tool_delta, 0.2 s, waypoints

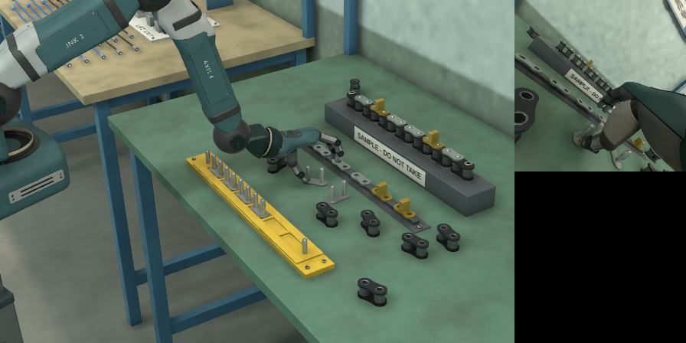R 92 912 1592, 44 88 16, 83 -47 31, 64, tips 15 7 124, 21 86 125, 4 86 125. Base. Camera 950, -2 50 87, 100 5 0

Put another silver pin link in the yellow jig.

R512511505500499502499t500500500i500500500m500500500 B499500500
